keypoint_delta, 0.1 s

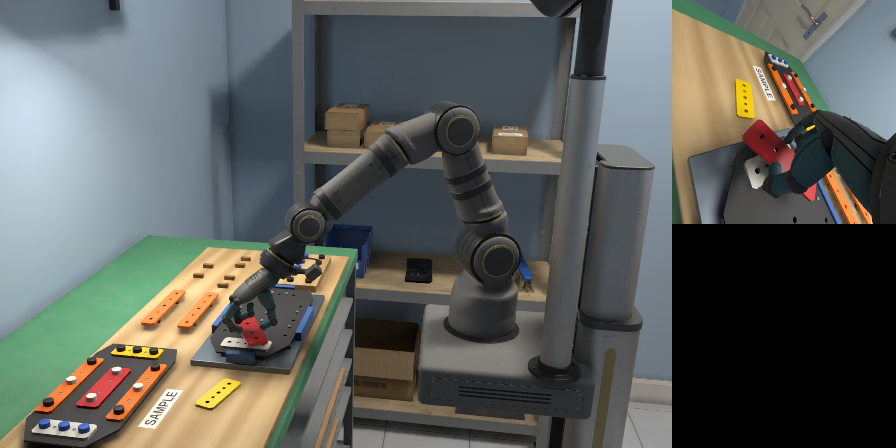R -146 539 1094, 0 100 0, -94 0 -35, 20, tips 14 16 91, 14 60 92, 5 37 53. Base. Camera 608, 0 30 96, 100 -1 0

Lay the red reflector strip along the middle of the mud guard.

R502502547488499489514500509t500507498i501491497m500500500 B500500500
